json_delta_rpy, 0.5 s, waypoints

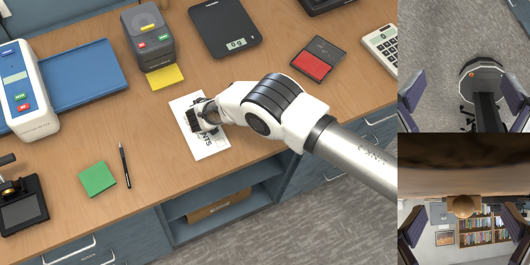R 497 -601 22, -45 -74 -50, 86 -52 0, 96. L 680 247 138, 0 0 -100, 0 -100 0, 96. Camera 405 4 1033, 18 -40 -90, -93 -36 -3

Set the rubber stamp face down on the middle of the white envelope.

{"right": {"position": {"x": 0.3, "y": 0.2, "z": -1.1}, "rotation": {"roll": 0.1, "pitch": 0.0, "yaw": 0.2}, "grip": 0.58}, "left": {"position": {"x": -0.2, "y": -0.1, "z": 0.1}, "rotation": {"roll": 0.0, "pitch": -0.1, "yaw": 0.0}}}
